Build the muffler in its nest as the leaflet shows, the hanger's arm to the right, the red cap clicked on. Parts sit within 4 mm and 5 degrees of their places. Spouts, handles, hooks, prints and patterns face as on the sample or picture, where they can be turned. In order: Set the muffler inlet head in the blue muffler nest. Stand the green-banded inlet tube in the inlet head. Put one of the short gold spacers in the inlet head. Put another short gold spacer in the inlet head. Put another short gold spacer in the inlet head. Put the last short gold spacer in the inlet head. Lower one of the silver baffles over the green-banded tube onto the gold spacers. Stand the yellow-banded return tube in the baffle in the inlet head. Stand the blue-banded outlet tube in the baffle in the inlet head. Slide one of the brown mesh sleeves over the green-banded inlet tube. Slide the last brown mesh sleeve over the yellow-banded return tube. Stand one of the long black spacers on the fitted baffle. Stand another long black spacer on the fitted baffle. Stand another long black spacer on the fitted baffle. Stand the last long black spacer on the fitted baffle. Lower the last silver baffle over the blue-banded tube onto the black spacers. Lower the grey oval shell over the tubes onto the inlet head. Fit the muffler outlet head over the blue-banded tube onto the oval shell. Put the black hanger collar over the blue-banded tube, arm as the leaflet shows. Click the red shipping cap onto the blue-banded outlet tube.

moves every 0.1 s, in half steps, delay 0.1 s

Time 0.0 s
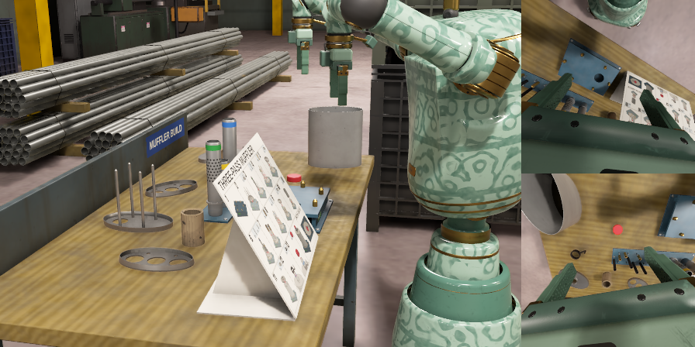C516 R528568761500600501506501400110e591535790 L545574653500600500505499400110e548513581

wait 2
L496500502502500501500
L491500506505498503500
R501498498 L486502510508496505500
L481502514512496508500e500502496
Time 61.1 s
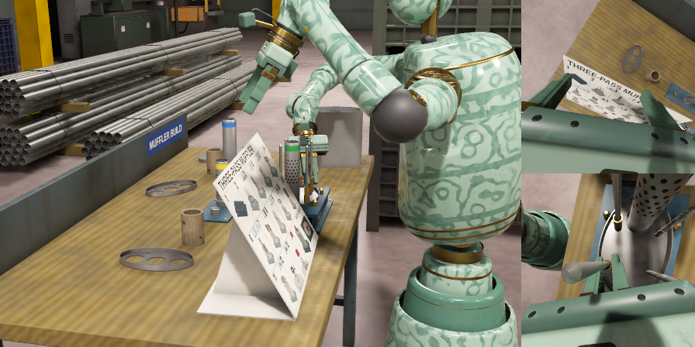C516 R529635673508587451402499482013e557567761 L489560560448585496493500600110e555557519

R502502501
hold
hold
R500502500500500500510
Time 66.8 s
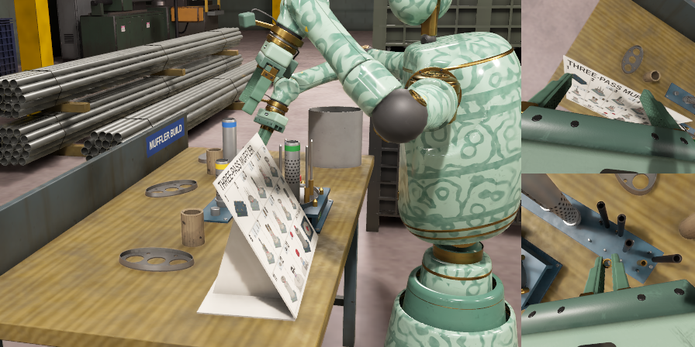C516 R492624734457586473445498583013e580562778 L489560560448585496493500600110e555557519

R527418420498444499500
R530420420498442499500
R530422420500440500500
R531420418500440500500
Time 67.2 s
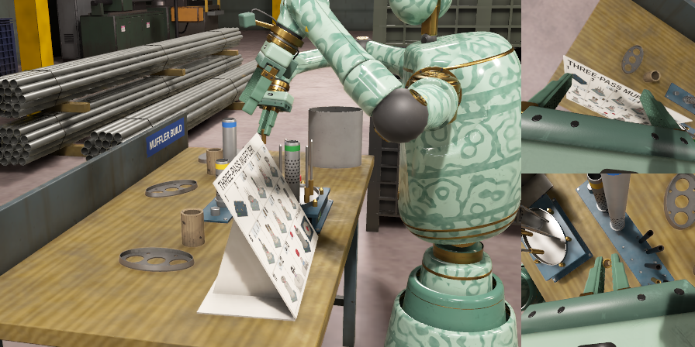C516 R497607718472587459416499555013e577554776 L489560560448585496493500600110e555557519

R531422418498442499500
R531430415498444499500
R533444412500444500500
R536466407500442500500
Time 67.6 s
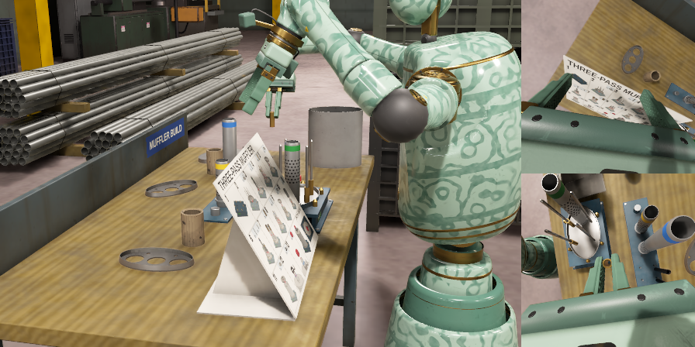C516 R504591701492587451401499515013e568547769 L489560560448585496493500600110e555557519

R536492402500440500500e442486442
R531514418498446499500e449496446
R522526443498458499500
R515522469500474500500
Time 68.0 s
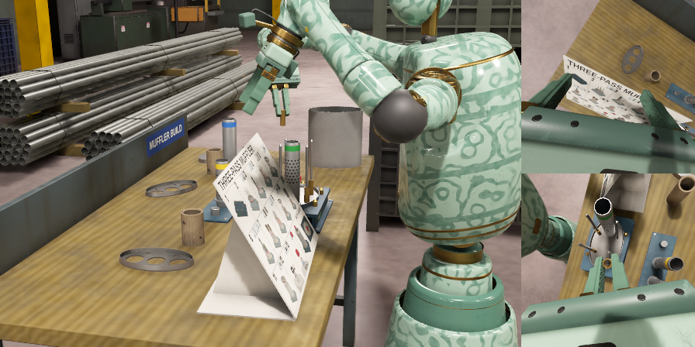C516 R511589681513587452404499473013e557544758 L489560560448585496493500600110e555557519

R506512490
hold
hold
hold
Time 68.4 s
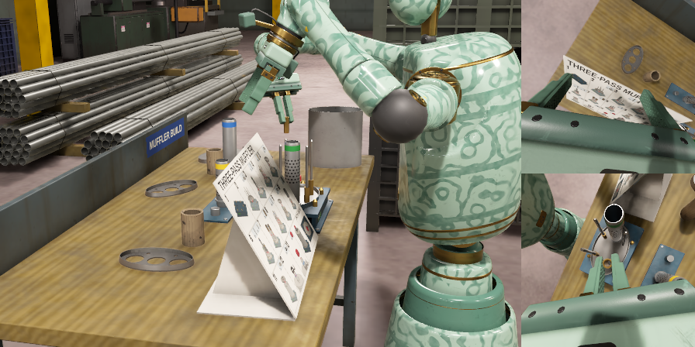C516 R513592677519587454408500462013e554545754 L489560560448585496493500600110e555557519

hold
R500508500
R500518500
R500522500
R502522501
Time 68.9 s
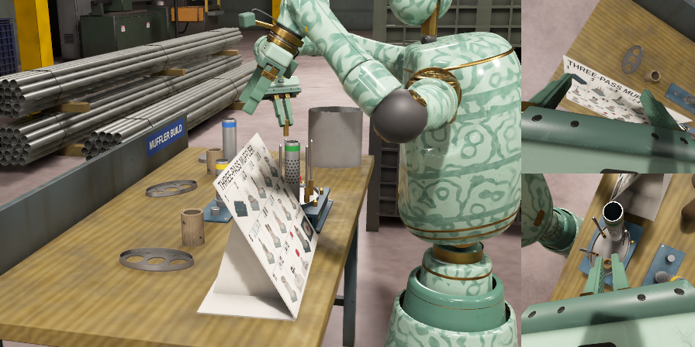C516 R513594677519587454408500462013e554546754 L489560560448585496493500600110e555557519

R502526501
R500532500
R500544500
R500556500
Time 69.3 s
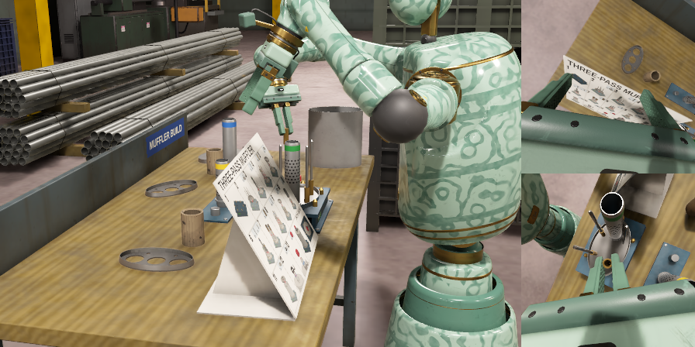C516 R513601677519587454408500462013e553549755 L489560560448585496493500600110e555557519

R502560501
R502562501
R502562501
R500560500
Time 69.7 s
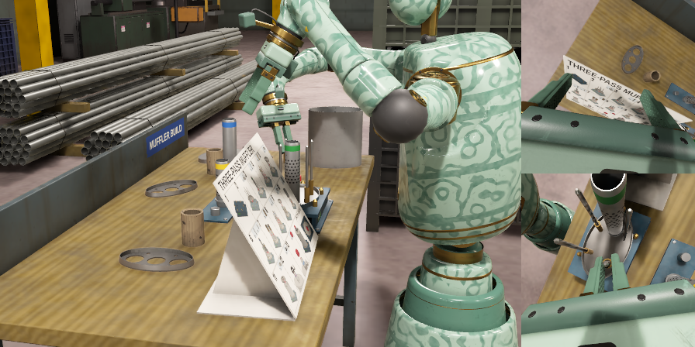C516 R513614677519587454408500462013e552556755 L489560560448585496493500600110e555557519

R500562500
R500560500
R500556500
R502550501
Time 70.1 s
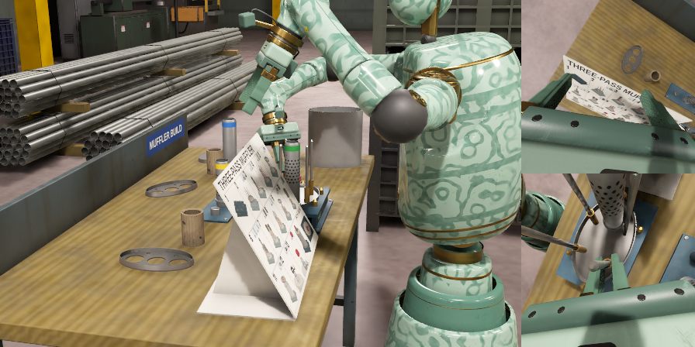C516 R512627677519587454408500462013e551564754 L489560560448585496493500600110e555557519

R502536501
R500522500
R500510500
hold
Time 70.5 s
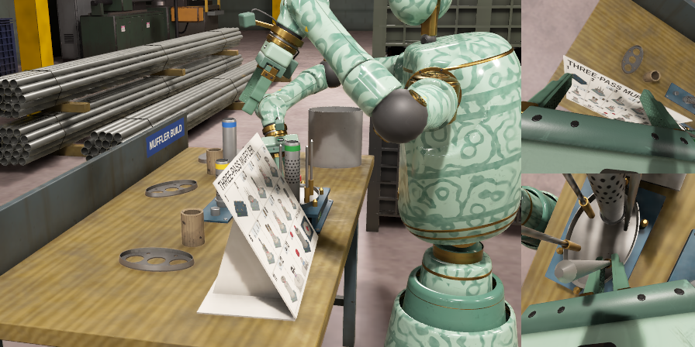C516 R512634677519587454408500462013e551568753 L489560560448585496493500600110e555557519

hold
R502500501500500500510
hold
hold
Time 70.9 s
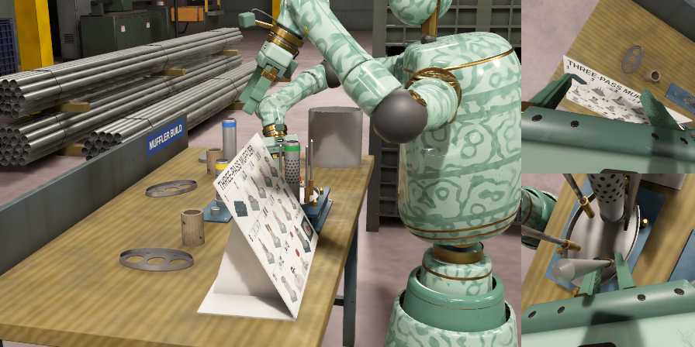C516 R512635677519587454407500462023e551568753 L489560560448585496493500600110e555557519

hold
R497494508
R490486522
R484478540500506500500
R478474553500516500500
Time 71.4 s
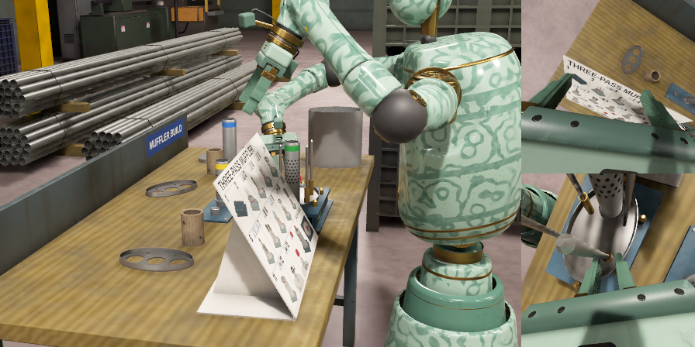C516 R511633681518587454407499462023e552568754 L489560560448585496493500600110e555557519

R472474565500532500500e533480540
R465476580500552500500
R462478589500564500500
R461478594500566500500
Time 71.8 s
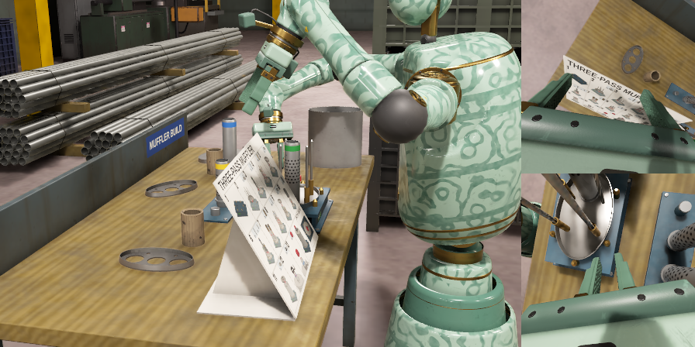C516 R504628696504587450400500491023e559564763 L489560560448585496493500600110e555557519

R464480593500566500500
R466480594502568501500
R470486592502566501500
R469494597500566500500
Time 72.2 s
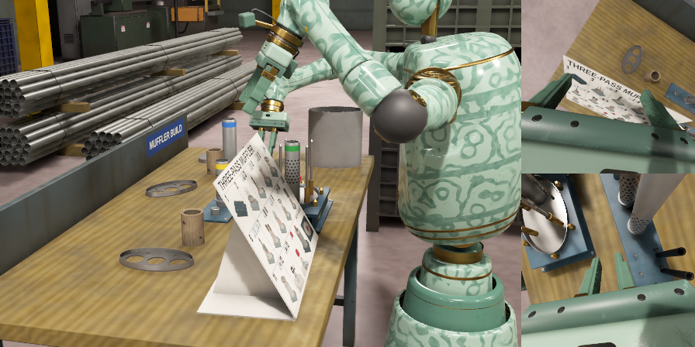C516 R496623716480587455408499539023e570563772 L489560560448585496493500600110e555557519

R469502601500568500500
R469510604500568500500
R471516600500566500500
R475522595500566500500e515498507
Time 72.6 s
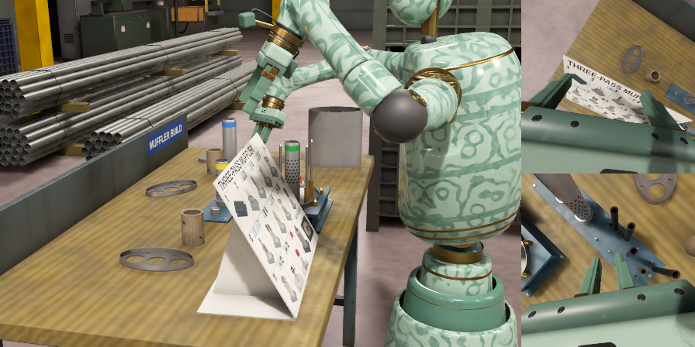C516 R490624738461586469438500578023e578563777 L489560560448585496493500600110e555557519

R480524580502558501500
R487520551502542501500
R494516525500526500500
R497508508
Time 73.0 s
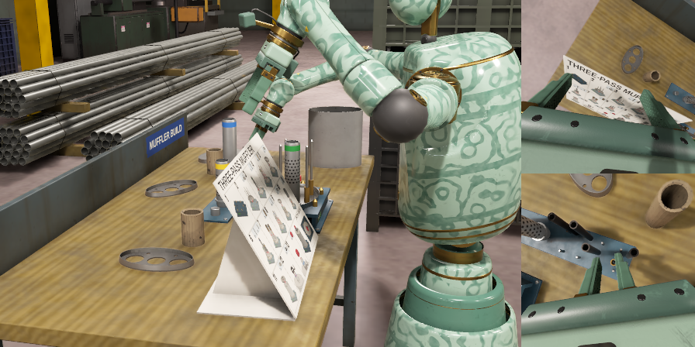C516 R486629752452586485471500596023e580563778 L489560560448585496493500600110e555557519

hold
hold
R501520498503500499500
R501542498
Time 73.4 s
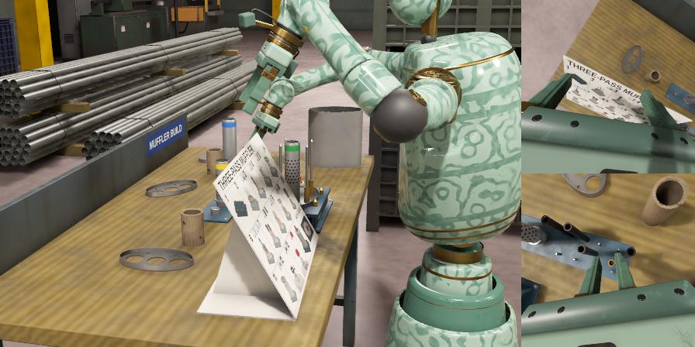C516 R485630753451586487473500596023e580563778 L489560560448585496493500600110e555557519

R501556498
R502556501
R502544501
R500530500
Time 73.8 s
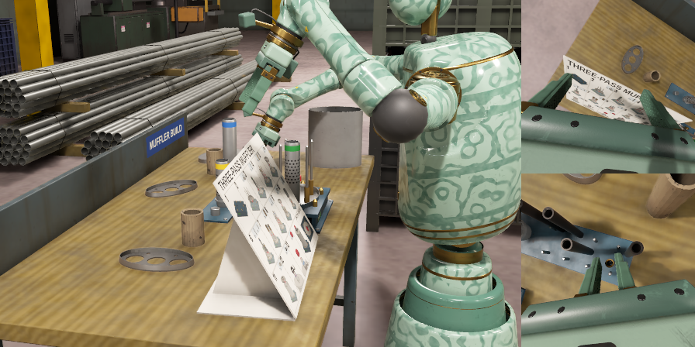C516 R485642753452587488473499596023e578568777 L489560560448585496493500600110e555557519

R501516498
hold
hold
hold
R500500500500500500487
